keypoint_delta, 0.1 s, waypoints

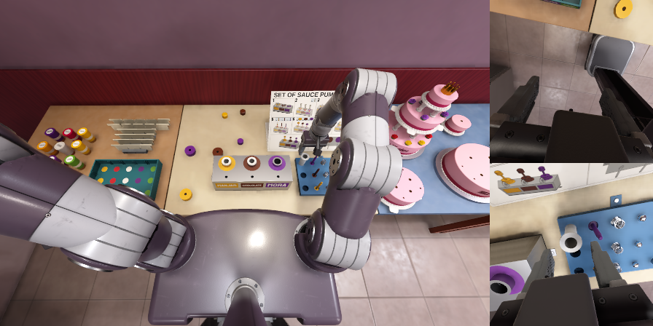R 281 749 457, 0 100 0, 100 0 1, 57. L -414 565 134, 0 100 0, 100 0 1, 94. Base. Head 0 62. Camera 882, 0 88 47, 100 0 0

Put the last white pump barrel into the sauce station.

R499521500500500500500500499 L501500501499500498499499500 B500501500 E503500
